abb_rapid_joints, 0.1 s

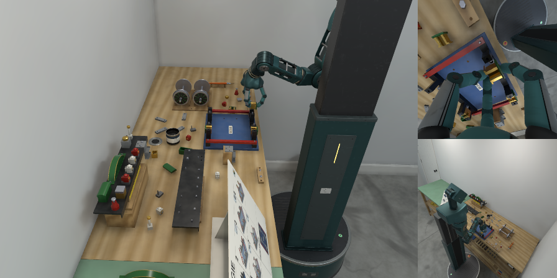R joints -103 6 110 -39 -100 -119, 67 345 110, 0 0 -100, -87 -49 0, 20, tips 0 -10 150, 31 18 153, -8 4 151. Torso joints 819. Base. Camera -1265 501 854, 81 2 -58, 3 -100 1
MoveAbsJ [-103.3,5.7,110.4,-38.7,-100.4,-118.9], vmax, fine, tool0;
g_MoveTo 19.9;
Set_thumb [0.0,-10.0,149.6];
Set_index [31.1,18.0,152.5];
Set_middle [-7.7,4.5,150.6];
Set_torso [818.8];
Set_base [0.0,0.0,0.0];

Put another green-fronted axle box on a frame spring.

MoveAbsJ [-103.4,5.8,110.6,-38.9,-100.6,-119.0], vmax, fine, tool0;
g_MoveTo 4.9;
Set_thumb [0.0,-7.6,148.4];
Set_index [19.1,10.9,148.6];
Set_middle [-0.6,0.0,146.2];
Set_base [-0.1,0.0,0.0];
